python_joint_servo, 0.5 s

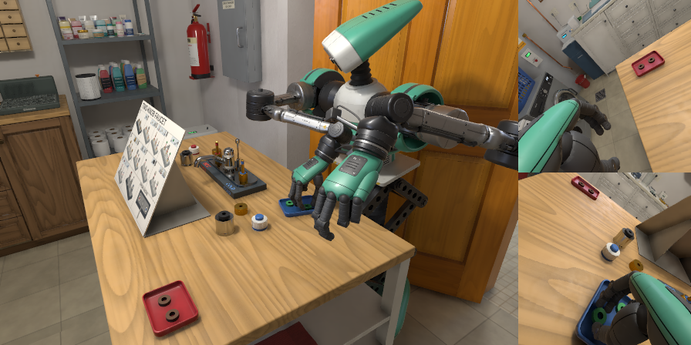R joints 103 -4 -94 104 59 -103 117, 389 145 23, -1 2 -100, 98 -20 -2, 20, tips 15 30 124, 24 65 126, 6 65 125, -10 40 65, -21 39 58. L joints 121 81 -90 101 -103 76 -148, 545 429 172, 0 0 -100, -98 -21 0, 40, tips 14 -19 124, 24 -74 125, 7 -74 125, -10 -40 66, -21 -39 59. Torso joints 184. Base. Camera 904 801 519, -43 -79 -43, -87 49 -3
right.servo_j([1.806, -0.063, -1.636, 1.818, 1.024, -1.790, 2.049])
right.gripper.move(0.020)
right.move_thumb(0.015, 0.030, 0.124)
right.move_index(0.024, 0.065, 0.126)
right.move_middle(0.006, 0.065, 0.125)
right.move_ring(-0.010, 0.040, 0.065)
right.move_little(-0.021, 0.039, 0.058)
left.servo_j([2.106, 1.414, -1.565, 1.759, -1.794, 1.335, -2.580])
left.gripper.move(0.040)
left.move_thumb(0.014, -0.019, 0.124)
left.move_index(0.024, -0.074, 0.125)
left.move_middle(0.007, -0.074, 0.125)
left.move_ring(-0.010, -0.040, 0.066)
left.move_little(-0.021, -0.039, 0.059)
torso.move(0.184)
base.move(0.000, 0.000, 0.000)

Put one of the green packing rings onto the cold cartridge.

right.servo_j([1.819, -0.062, -1.610, 1.821, 1.041, -1.808, 2.038])
right.gripper.move(0.018)
right.move_thumb(0.015, 0.031, 0.124)
right.move_index(0.024, 0.063, 0.125)
right.move_middle(0.007, 0.064, 0.125)
left.move_thumb(0.015, -0.019, 0.124)
left.move_index(0.024, -0.075, 0.125)
left.move_ring(-0.010, -0.041, 0.065)
left.move_little(-0.022, -0.040, 0.059)
